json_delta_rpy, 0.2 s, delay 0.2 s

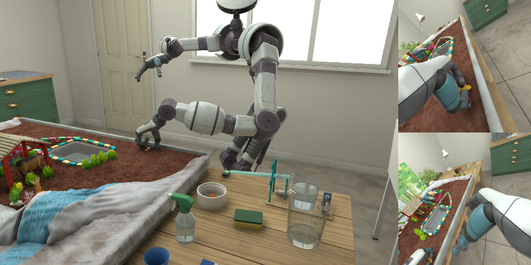R 627 -64 1108, 40 66 -64, 77 -62 -16, 119, tips 21 -14 152, 30 130 154, 6 130 155. L 717 286 810, 2 -1 -100, -82 57 -2, 8, tips 24 -37 133, 27 -75 135, 8 -55 85. Camera 936 1583 1381, -33 -88 -35, -94 35 0

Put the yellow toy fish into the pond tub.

{"left": {"position": {"x": -0.1, "y": 0.1, "z": 14.5}, "grip": 0.00, "thumb": {"thumb_x": -0.5, "thumb_y": -1.6, "thumb_z": -1.1}}}
